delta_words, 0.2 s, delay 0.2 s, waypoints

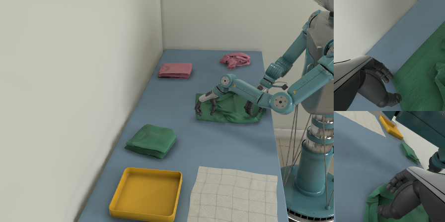R 414 913 1478, 0 100 0, -90 0 -43, 43, tips 15 18 124, 21 76 125, 4 76 125. L 166 923 1501, 0 100 -1, 99 0 -17, 39, tips 15 -20 124, 21 -74 125, 4 -74 125. Base. Camera 966, -2 52 86, 100 4 0

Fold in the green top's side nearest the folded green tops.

R right 10 down 5 cw 5 open 1t500500500i500500500m500501500 L left 2 down 4 tipaway 0t500500500i500500500m500500500 B500500500
